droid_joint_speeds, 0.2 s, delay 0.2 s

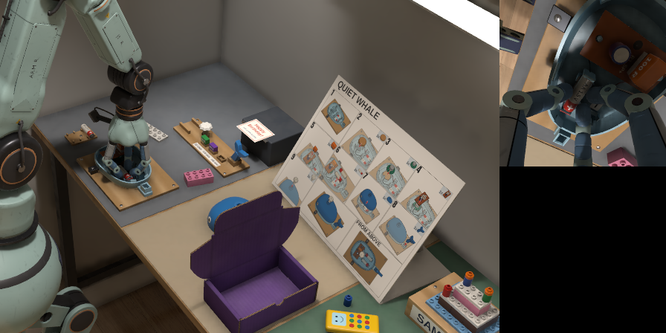R joints -11 5 139 -5 29 15, 257 50 31, -7 -2 -100, 100 1 -7, 16, tips 0 -21 146, 11 7 144, -11 7 144. Torso joints 166. Base. Camera -413 -1255 1204, 49 62 -62, 81 -58 6

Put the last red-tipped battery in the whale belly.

[-0.18, -0.26, -0.07, -0.01, 0.31, -0.31, 0.77, 0.000, 0.000, 0.000, 0.000, 0.000, 0.000, 0.000, 0.000, 0.000, 0.000, 0.000, 0.000, 0.00]
